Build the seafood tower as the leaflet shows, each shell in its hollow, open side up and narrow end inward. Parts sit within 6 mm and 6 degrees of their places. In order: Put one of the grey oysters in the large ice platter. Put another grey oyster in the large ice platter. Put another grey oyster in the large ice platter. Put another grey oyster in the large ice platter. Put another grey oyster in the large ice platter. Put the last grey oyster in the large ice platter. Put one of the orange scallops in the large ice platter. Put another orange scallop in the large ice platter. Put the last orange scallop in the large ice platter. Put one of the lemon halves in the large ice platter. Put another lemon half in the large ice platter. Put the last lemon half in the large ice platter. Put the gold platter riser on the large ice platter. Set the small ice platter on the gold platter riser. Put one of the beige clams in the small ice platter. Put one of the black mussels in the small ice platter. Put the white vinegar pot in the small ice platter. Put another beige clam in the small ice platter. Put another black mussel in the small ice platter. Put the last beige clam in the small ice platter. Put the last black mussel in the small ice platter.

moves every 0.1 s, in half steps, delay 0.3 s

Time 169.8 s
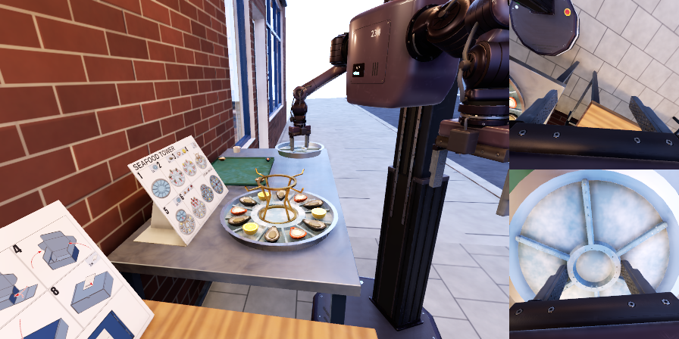C519 R553592591500600501592499539080e616484586 L589554356500600500525500403110e644433359

R473464403500502500500e453494520
R473466403e430482526
R473466403e415480526
R472466400498500499500e401488522
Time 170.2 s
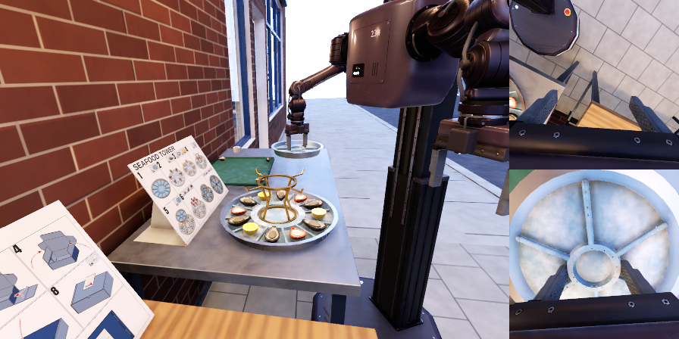C519 R546585569499600501592500539080e609485589 L589554356500600500525500403110e644433359

R474464401497502501500
R474464401
R473466403500500500500
R473466403500502500500
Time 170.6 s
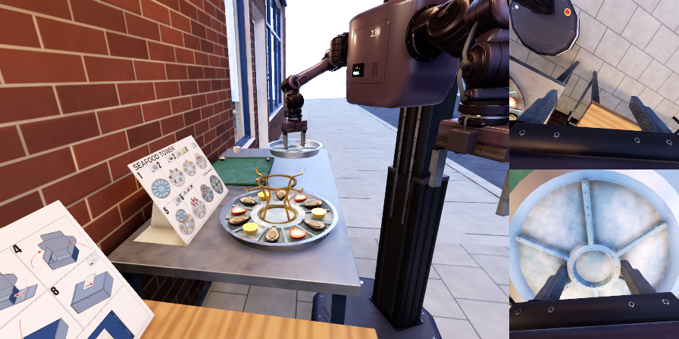C519 R540578547500600501593500537080e587482593 L589554356500600500525500403110e644433359

R472470400
R473476399
R473482399
R472488400500502500500e376480410 Le497500501
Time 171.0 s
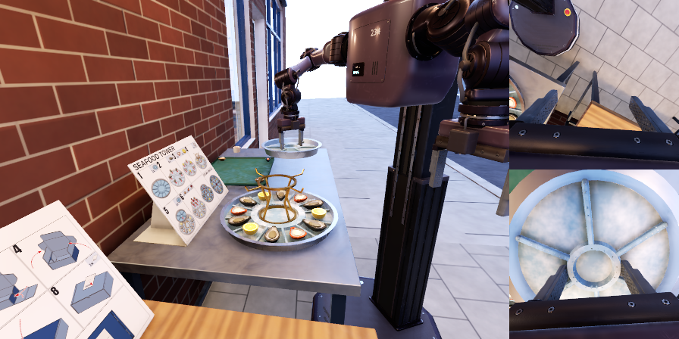C519 R534572526500600501593500536080e555480588 L589554356500600500525500403110e644433359

R473490399e392480402
R473488399e409482397
R474488397499500502500e424474393 Le502506496
R473490399499502502500e439476391
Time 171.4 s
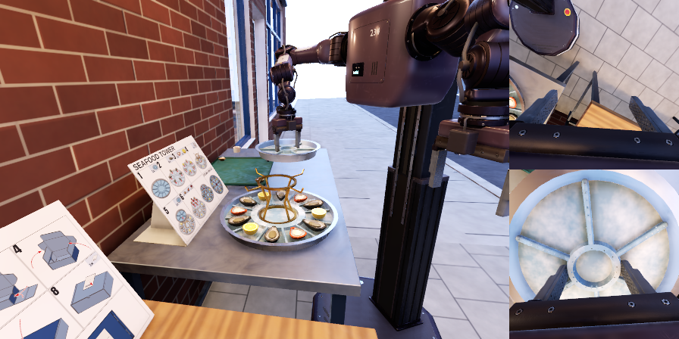C519 R526570500500600501594499534080e528476569 L589554355500600500525500403110e644433359

R472490400e453486398
R473490403e465494401
R474492410497502501500e475498413
R479498423e483504428
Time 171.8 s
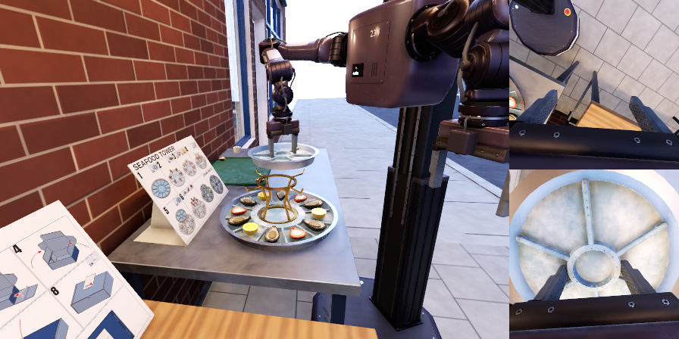C519 R520569480500600501594500533080e513472545 L589554355500600500525500403110e644433360

R485514447e490512447
R493530472e494520466
R497532492e497516479
R501530503
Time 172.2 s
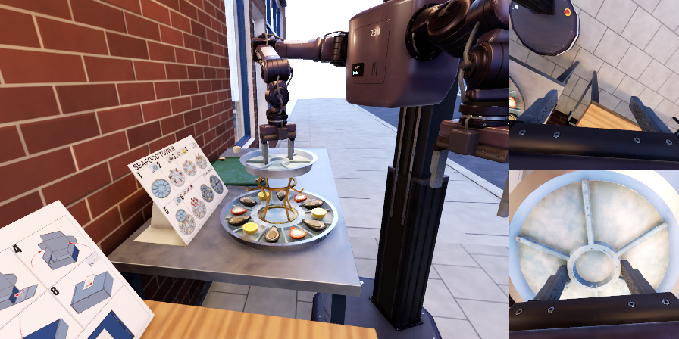C519 R515570460500600501595500533080e509474528 L589554355500600500525500403110e644433360

R503524504
R503520504500500500512
hold
R501498503
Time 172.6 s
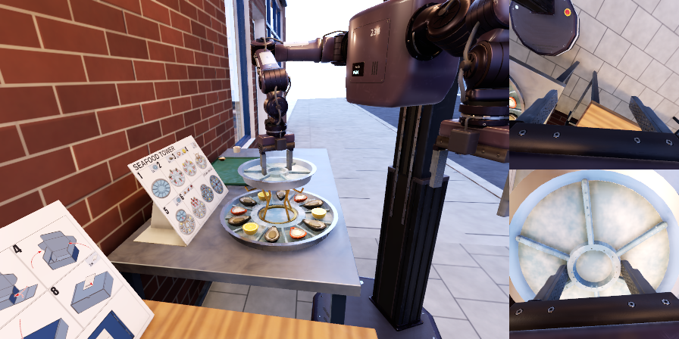C519 R514577459500600500595500533080e509478525 L589554355500600500525500403110e644433359

hold
hold
hold
hold
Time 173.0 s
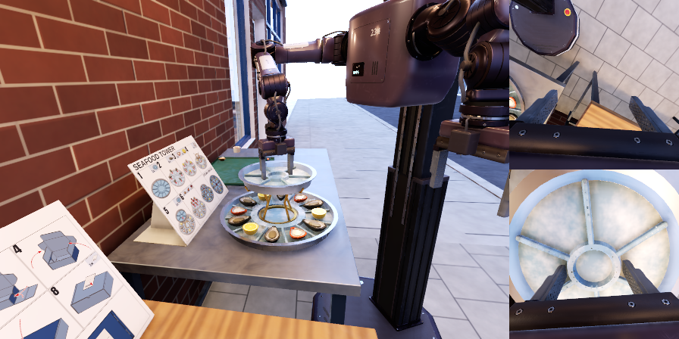C519 R514579459500600500595500533092e509478525 L589554355500600500525500403110e644433359

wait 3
R504498506
hold
hold
R501500503
hold
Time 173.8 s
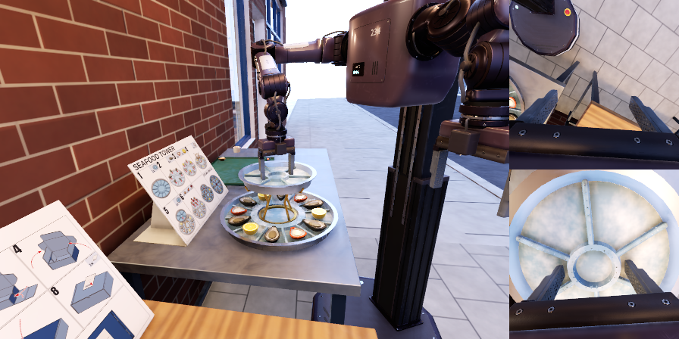C519 R514579459500600500595500533092e509478525 L589554355500600500525500403110e644433359

R501498503
R503488504
R503476504500500500470
R500460509
R499450521500502500500
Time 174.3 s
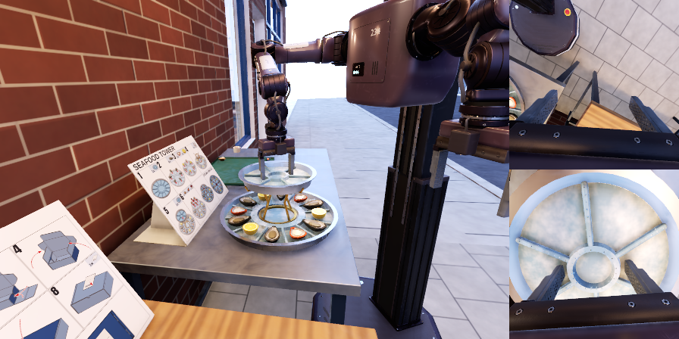C519 R514579459500600500595500533092e509478526 L589554355500600500525500403110e644433359

R493462548500506500500
R489484574500508500500
R486498600500510500500e526492594
R483502616500512500500e539494605
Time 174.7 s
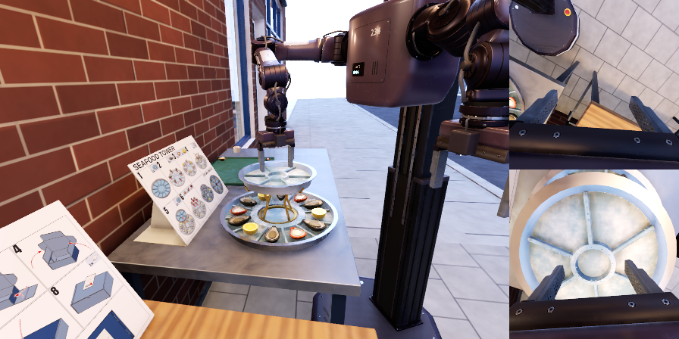C519 R513570464500600500595500531081e510473532 L589554355500600500525500403110e644433359

R480504621500514500500e550500605
R483506620500514500500e558504601
R485520617500512500500e562510589
R482536613500512500500
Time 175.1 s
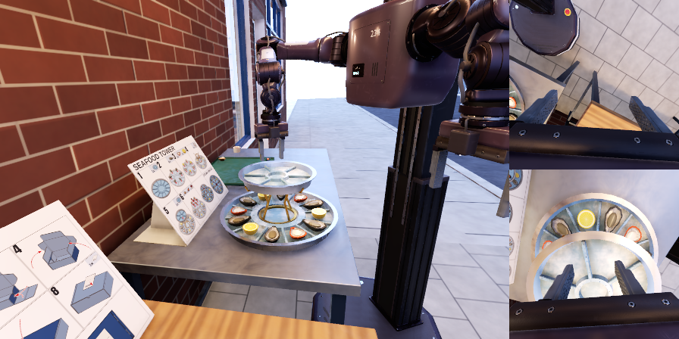C519 R510570485500600500597500523062e518472555 L589554355500600500525500403110e644433360

R483552607500512500500
R485564601502510501500
R485570597502510501500
R485570597500510500500
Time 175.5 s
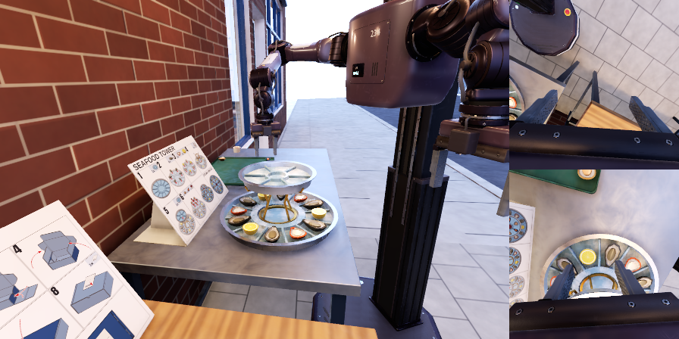C519 R506576510500600500599500514062e533476574 L589554355500600500525500403110e644433359

R488566592500510500500
R487560584500510500500
R489550570500508500500
R492540554501506503500e513518506
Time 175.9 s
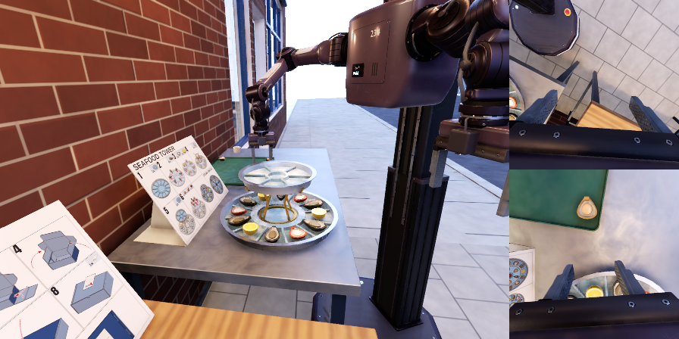C519 R501593534500600500600500505062e541481580 L589554355500600500525500403110e644433359

R496526536501504503500e509516504
R500514524
R498504510
hold
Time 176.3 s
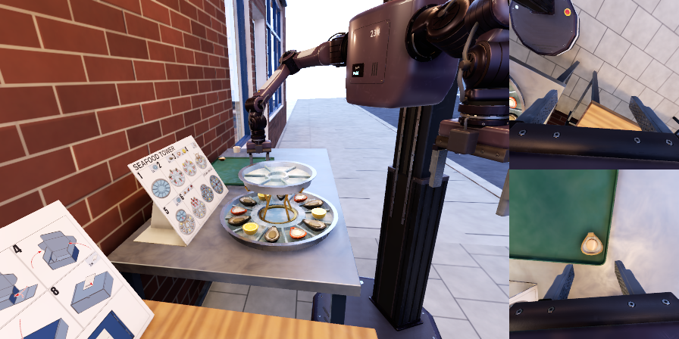C519 R499602546500600500600500500062e544484582 L589554355500600500525500403110e644433359

hold
hold
hold
R503498499
R502498496
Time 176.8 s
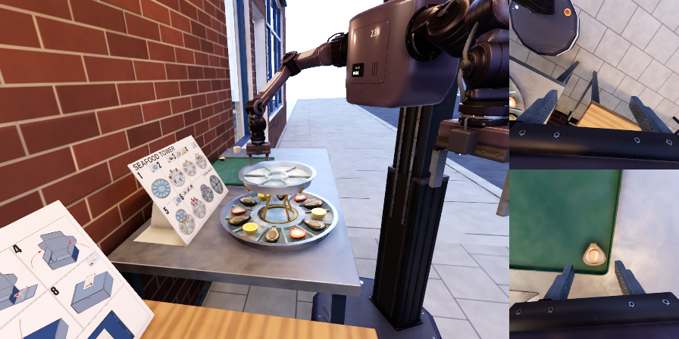C519 R499604548500600500600500500062e544485582 L589554355500600500525500403110e644433359

hold
hold
hold
R503512499500502500500
R504526500
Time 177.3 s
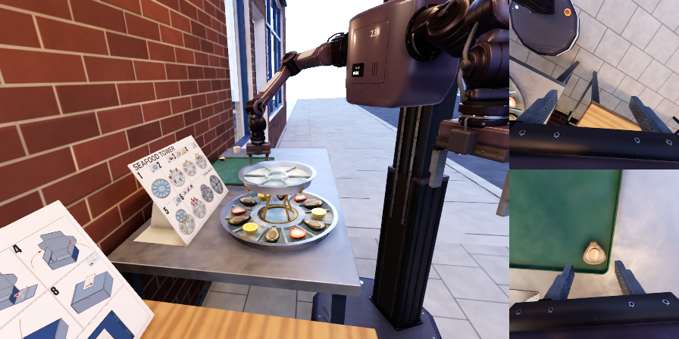C519 R499603548500600500600500500062e543485582 L589554355500600500525500403110e644433359

R503542499
R503552499498500499500
R503542499
R502526501
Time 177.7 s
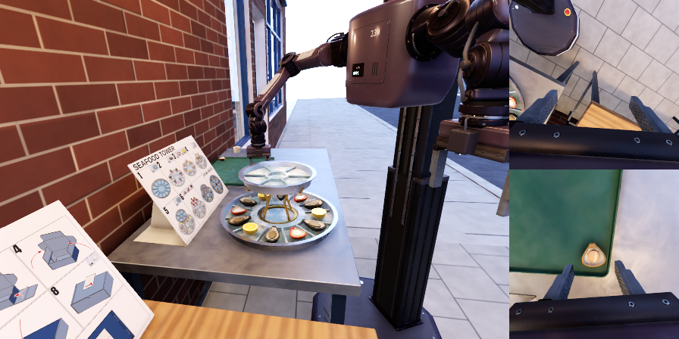C519 R499611547500600500600500499062e541487580 L589554355500600500525500403110e644433359

hold
R502502501
hold
R501498498500500500475
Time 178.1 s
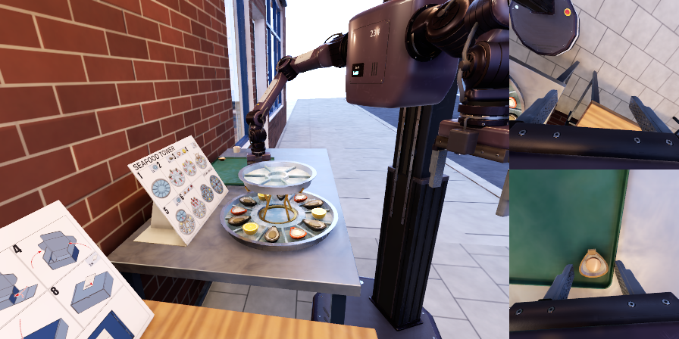C519 R499616547501600500600499499062e538490577 L589554355500600500525500403110e644433359

hold
hold
hold
hold
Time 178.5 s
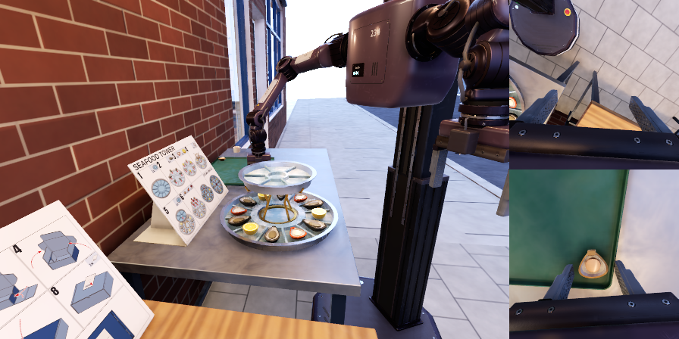C519 R499616547501600500600499499062e538490577 L589554355500600500525500403110e644433359

hold
R502498501
R502492501
R502482501
R502466501
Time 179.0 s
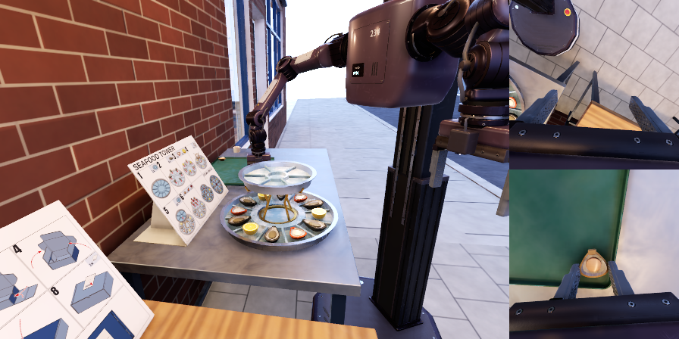C519 R499616547501600500600499499043e538490577 L589554355500600500525500403110e644433359

R502454501
R503452499
R503458499
R502470501
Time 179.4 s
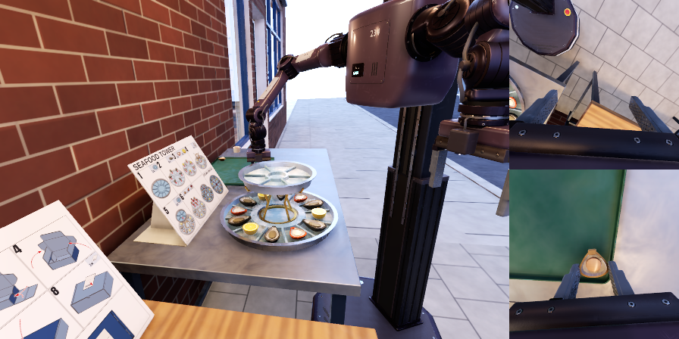C519 R499609547500600499600500499043e541487580 L589554355500600500525500403110e644433359

R500482500
R503492499
hold
R502498501
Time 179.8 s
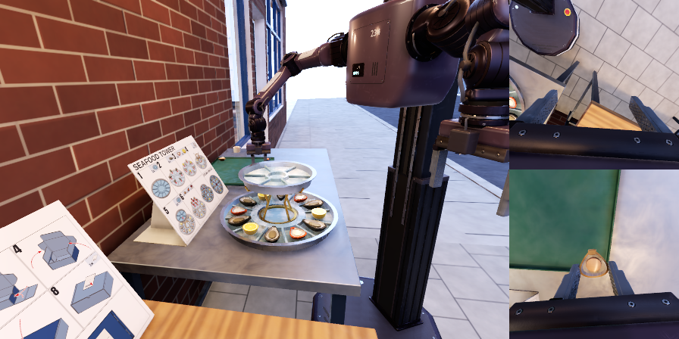C519 R499603547501600500600499499043e544485582 L589554355500600500525500403110e644433359

hold
R501498498
R502492492502500501500
R503482484
R505468462502502501500
R507452443500504500500
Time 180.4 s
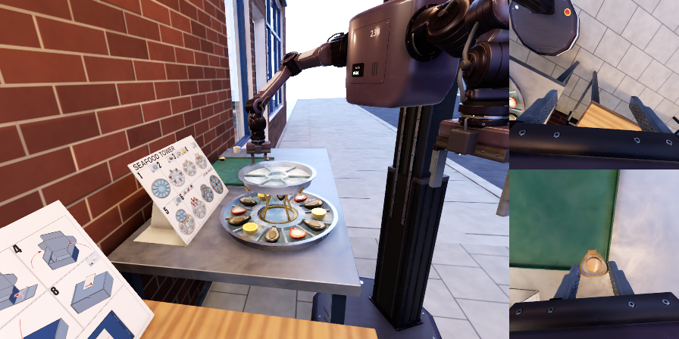C519 R499602547500600500600500499043e544485582 L589554355500600500525500403110e644433359

R509438425500504500500e482486491
R511428412500504500500e472482484
R512422408500504500500e464486474
R511422408501504498500e456486468
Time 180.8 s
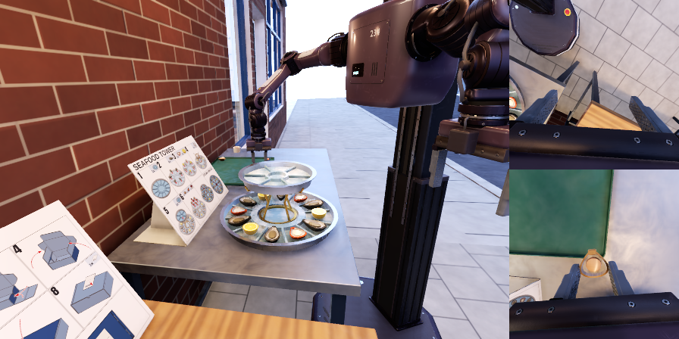C519 R500594537500600500600500497043e542483581 L589554355500600500525500403110e644433359

R511426408501504498500e448482460
R512430404500506500500e444478449
R512444395500506500500e435466432
R513462389498504499500e430452409
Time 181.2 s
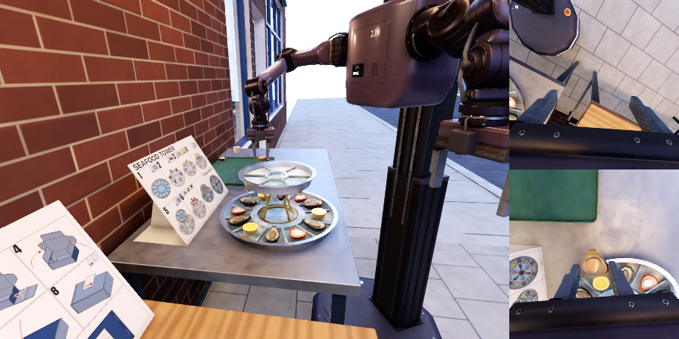C519 R502575514500600501600500494043e534479575 L589554355500600500525500403110e644433359

R513478384500506500500e433462399
R514490383500506500500e440474389
R515498381498506499500e450478386
R514498383498506499500e462490384
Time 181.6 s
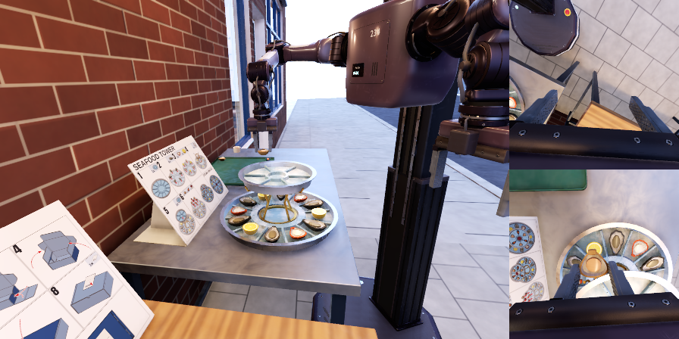C519 R505566490500600501599501489043e519471556 L589554355500600500525500403110e644433360

R514496383500506500500e471500384
R514496383499506502500e483488381
R513496393497506501500e496486387
R511498408e502498408
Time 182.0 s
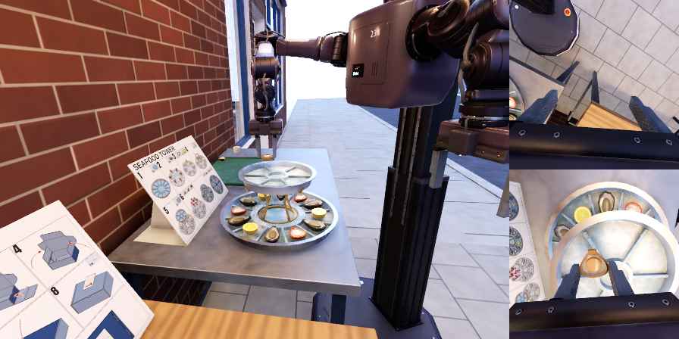C519 R507565466500600501599500485043e510468530 L589554355500600500525500403110e644433359

R509510429498502499500
R506524454500502500500
R503536479499502502500
R502544496
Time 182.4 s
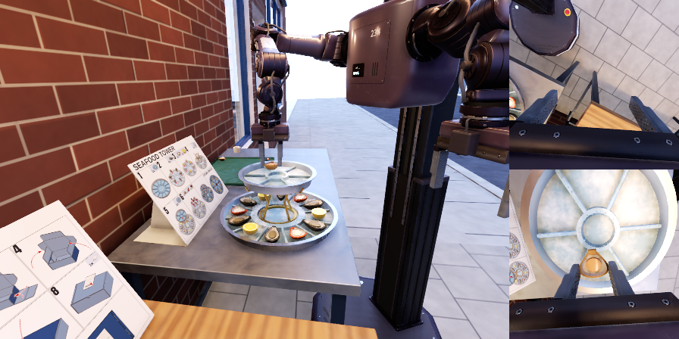C519 R510566443500600501598500482043e510468509 L589554355500600500525500403110e644433359

R501536503
R500522504498500499510
R501510503500500500508
hold
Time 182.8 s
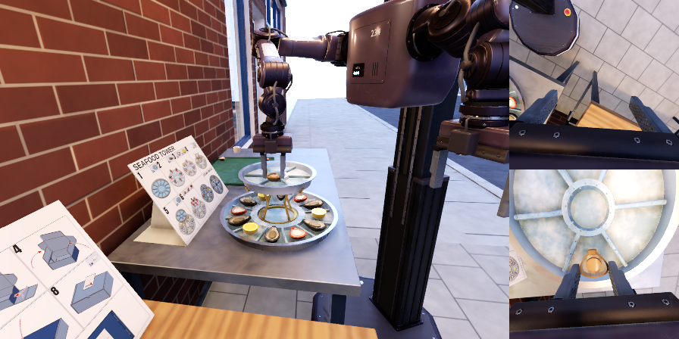C519 R510574438500600501598500480043e510473504 L589554355500600500525500403110e644433359

hold
hold
hold
hold
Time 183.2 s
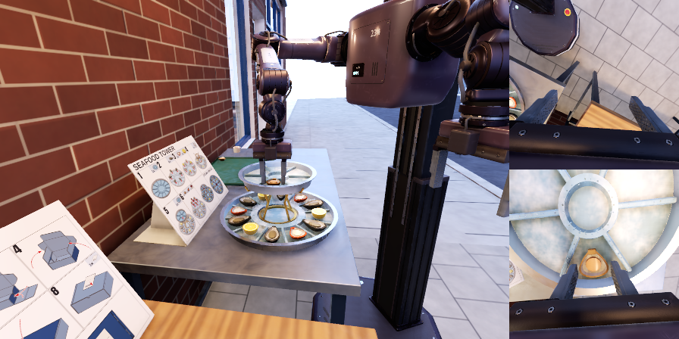C519 R510576438500600501598500480051e510474504 L589554355500600500525500403110e644433359

hold
hold
R503500504
R502500505
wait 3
R501486503
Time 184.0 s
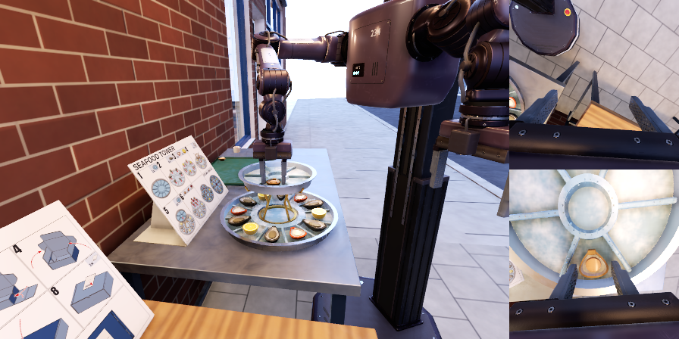C519 R510576438500600501598500480051e510474504 L589554355500600500525500403110e644433359

R502472505497500501496
R503458512
R502450528e500466529
R503464555498498499500e499472548
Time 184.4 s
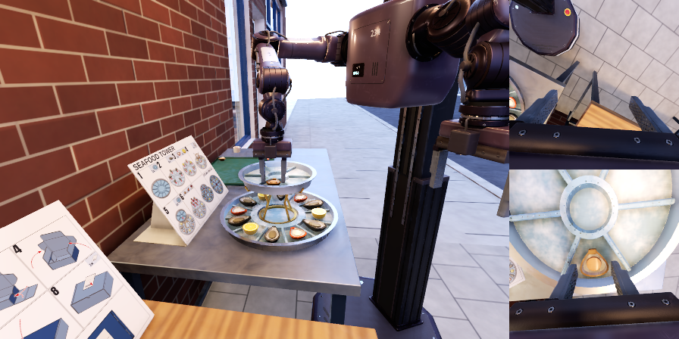C519 R510573439500600500598500480051e510473506 L589554355500600500525500403110e644433359

R503488581498496499500e498486574
R501502605500496500500e501496596
R502506621500496500500e510494609
R504506628501494498500e521492610
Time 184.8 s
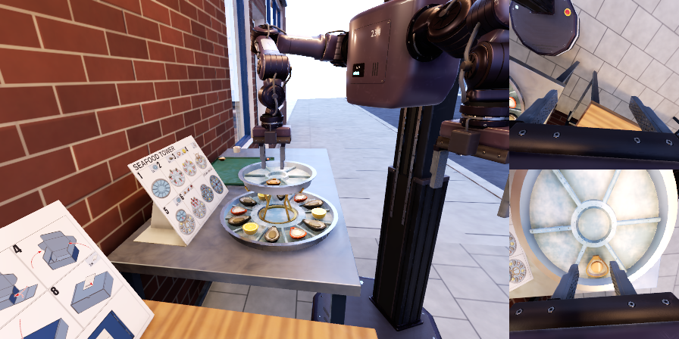C519 R510567450499600499598500482047e509467518 L589554355500600500525500403110e644433359

R504506626500494500500
R505508624500496500500
R503506625502496501500
R503510625503494499500
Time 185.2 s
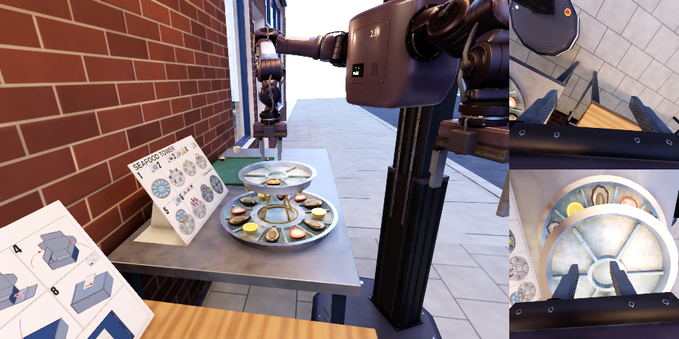C519 R510568477500600499599500486047e514466544 L589554355500600500525500403110e644433359

R503514623501494498500
R503520623500496500500
R504526622500496500500e597544590
R504530622502496501500e599546576
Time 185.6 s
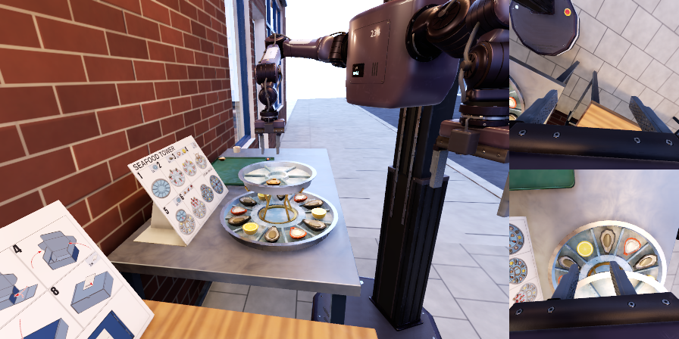C519 R511570504500600499599500490047e529469569 L589554355500600500525500403110e644433359

R503530623502496501500
R502530621500494500500
R503530619500494500500
R502530621502496501500
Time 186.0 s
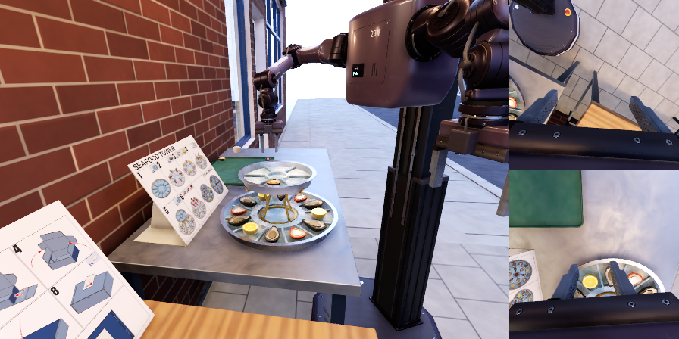C519 R511577531500600499600500493047e551478586 L589554355500600500525500403110e644433359

R502530621502496501500
R503530619502494501500
R503530619
R503530619502496501500
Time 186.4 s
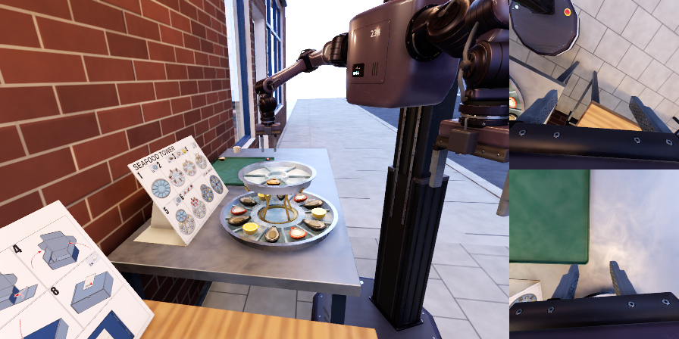C519 R512585561500600499600500497047e569482592 L589554355500600500525500403110e644433359

R503528619500494500500
R503528619
R503528619501496503500
R502528618501494503500
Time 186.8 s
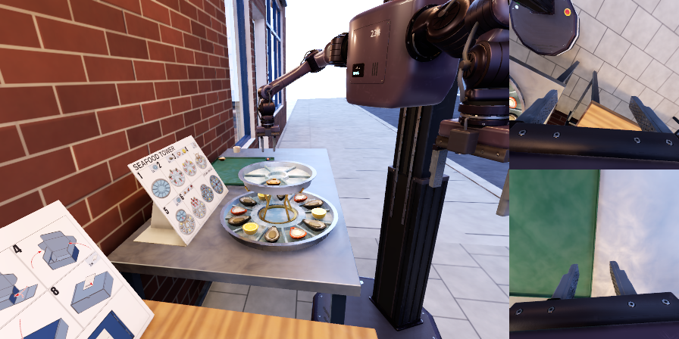C519 R512591585501600499600499500047e574482593 L589554355500600500525500403110e644433359

R503528619502494501500
R504526613
R502524603502498501500
R502518585502496501500
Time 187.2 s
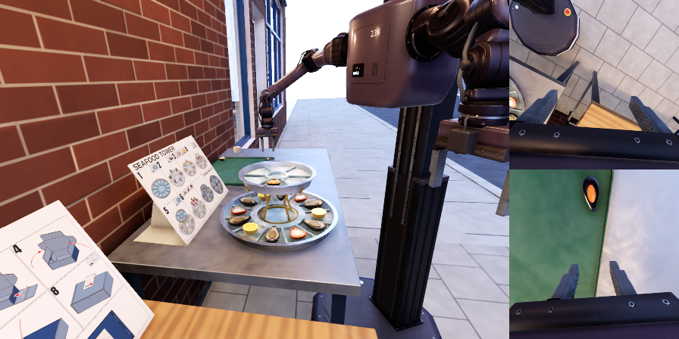C519 R512598612500600499600500504047e567482592 L589554356500600500525500403110e644433359

R503514568e458528480
R503510546
R506506529500500500500
R501500512
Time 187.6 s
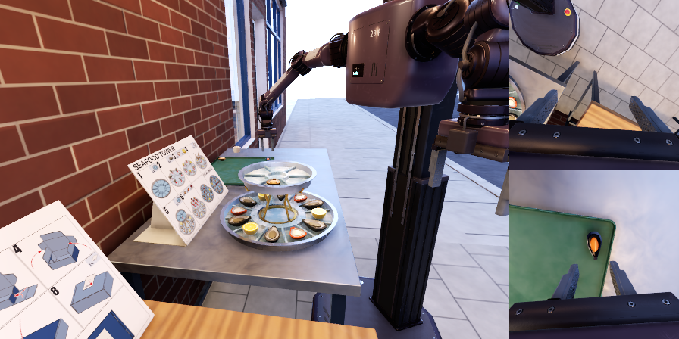C519 R512602631500600499600500507047e555485588 L589554356500600500525500403110e644433359

R502498501502500501500
R503498499
hold
R503500499
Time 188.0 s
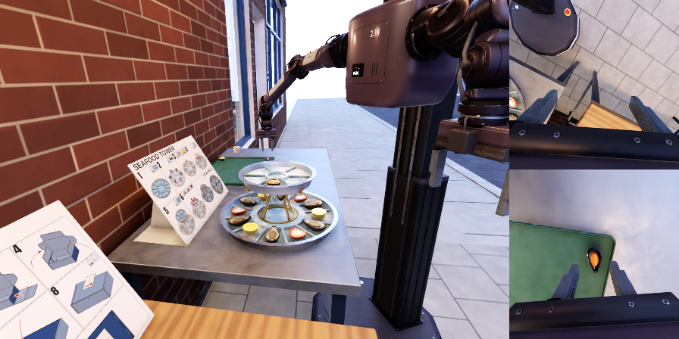C519 R512604635500600499600500507047e553488586 L589554356500600500525500403110e644433359

R504510497
R504524497502498501500
R501540498
R501550498
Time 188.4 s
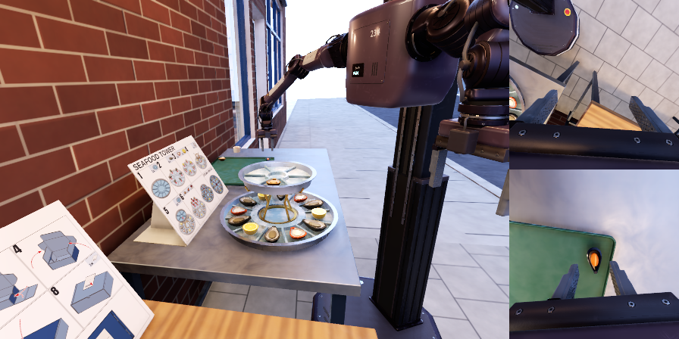C519 R513605635500600499600500507047e553489586 L589554356500600500525500403110e644433359

R501542498
R503526499
hold
R504500497
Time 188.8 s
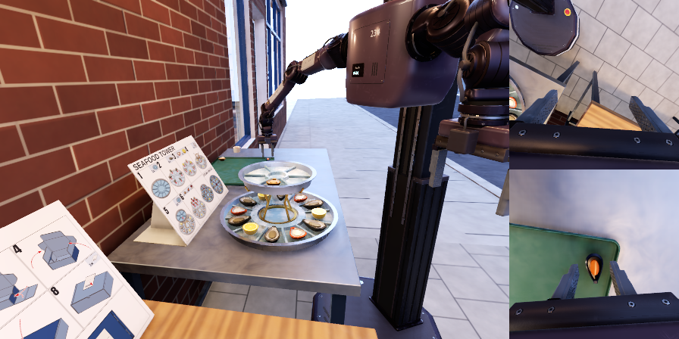C519 R512615635500600500600500508047e549497583 L589554356500600500525500403110e644433359

hold
R501498498500498500475
hold
hold
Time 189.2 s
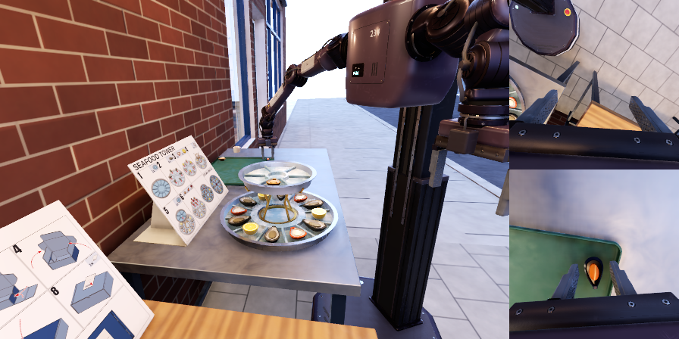C519 R513616635500600500600500508047e549498582 L589554356500600500525500403110e644433359

hold
hold
hold
R503496499
